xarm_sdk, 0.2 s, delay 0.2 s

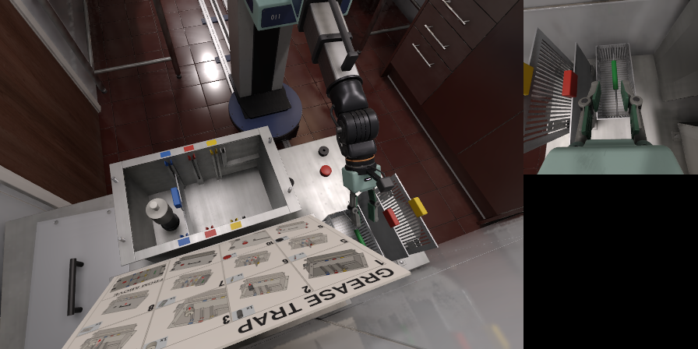R 855 -84 140, 75 -1 -66, -3 -100 -2, 34. Camera 931 -418 767, -38 19 -91, 32 95 6
arm.set_servo_cartesian([855.3, -84.4, 140.2, -178.3, -48.7, -2.8])
arm.set_gripper_position(301)

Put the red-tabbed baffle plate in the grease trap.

arm.set_servo_cartesian([759.7, -50.2, 142.7, -176.8, -58.5, -4.4])
arm.set_gripper_position(213)
